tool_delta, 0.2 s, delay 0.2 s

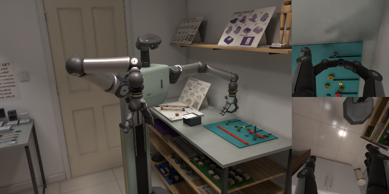R -62 449 1084, -1 100 0, 75 1 66, 126, tips 0 -75 145, 23 74 147, 0 74 147, -23 74 147. L 697 716 1910, -3 100 -1, 98 3 21, 11, tips 0 16 128, 23 -84 143, 0 -13 130, -23 -89 140. Base. Camera 800, -1 27 96, 100 5 0

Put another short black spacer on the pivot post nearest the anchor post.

R500500500 L491435499501500500489t500490494i500496497m500518489r500500501 B500500500
